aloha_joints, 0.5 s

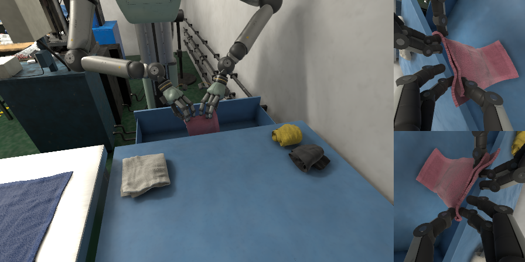R joints 24 23 -69 104 -11 -53 50, 468 89 875, 50 44 -74, 57 48 67, 2, tips 0 -14 147, 23 21 147, 0 6 148, -23 21 147. L joints 51 66 -101 114 -5 -21 65, 470 192 874, 50 -45 -74, -55 50 -67, 0, tips 0 6 144, 23 -33 146, 0 -11 149, -23 -32 146. Torso joints 861. Base. Camera 1197 2 1378, -77 14 -62, 20 98 -2
[0.883, 1.146, -1.757, 1.992, -0.081, -0.367, 1.131, 0.00, 0.000, 0.006, 0.144, 0.023, -0.033, 0.146, 0.000, -0.011, 0.149, -0.023, -0.032, 0.146, 0.420, 0.407, -1.212, 1.814, -0.200, -0.928, 0.865, 0.01, 0.000, -0.014, 0.147, 0.023, 0.021, 0.147, 0.000, 0.006, 0.148, -0.023, 0.021, 0.147, 0.861, 0.000, 0.000, 0.000]

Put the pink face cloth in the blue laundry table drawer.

[0.876, 1.063, -1.748, 1.872, -0.126, -0.342, 1.148, 0.00, 0.000, -0.014, 0.131, 0.023, -0.033, 0.147, 0.000, 0.009, 0.140, -0.023, -0.033, 0.146, 0.430, 0.362, -1.182, 1.684, -0.266, -0.865, 0.869, 0.00, 0.000, 0.002, 0.140, 0.023, 0.021, 0.147, 0.000, -0.016, 0.137, -0.023, 0.021, 0.147, 0.861, 0.000, 0.000, 0.000]
